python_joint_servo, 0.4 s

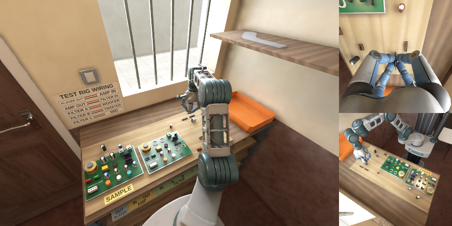R joints 55 -32 32 76 0 72 21, 572 -317 134, 1 -1 -100, 71 -71 1, 11, tips 0 -14 156, 15 0 157, 0 16 156, -14 0 156. Torso joints 573. Base. Camera 15 125 714, 67 -35 -65, -46 -89 0
arm.servo_j([0.964, -0.558, 0.554, 1.326, 0.008, 1.255, 0.371])
arm.gripper.move(0.011)
arm.move_thumb(0.000, -0.014, 0.156)
arm.move_index(0.015, 0.000, 0.157)
arm.move_middle(0.000, 0.016, 0.156)
arm.move_ring(-0.014, 0.000, 0.156)
torso.move(0.573)
base.move(0.000, 0.000, 0.000)

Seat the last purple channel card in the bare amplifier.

arm.servo_j([1.029, -0.844, 0.198, 1.883, 0.001, 1.072, 0.591])
arm.gripper.move(0.000)
arm.move_thumb(0.000, -0.002, 0.149)
arm.move_index(-0.006, 0.000, 0.144)
arm.move_middle(0.000, -0.004, 0.144)
arm.move_ring(0.006, 0.000, 0.144)
